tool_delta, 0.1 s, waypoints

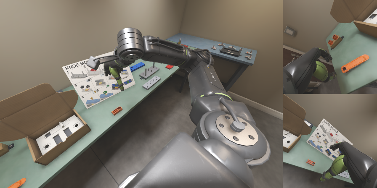R -118 296 370, -6 100 7, -64 -9 76, 96, tips 15 -12 123, 23 106 124, 6 106 125, -10 40 66, -21 39 59. L -591 494 -38, -25 97 -3, 71 16 -68, 45, tips 15 -17 124, 24 -77 125, 7 -77 125, -10 -40 66, -21 -39 60. Base. Head -40 46. Camera 1425, 0 72 69, 100 0 0

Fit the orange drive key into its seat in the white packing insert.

R499500500500500500500t500500500i499500500m500500500r500500500l500500500 L500504542502498499501t500501500i500500500m500500500r500500500l500500501 E502500
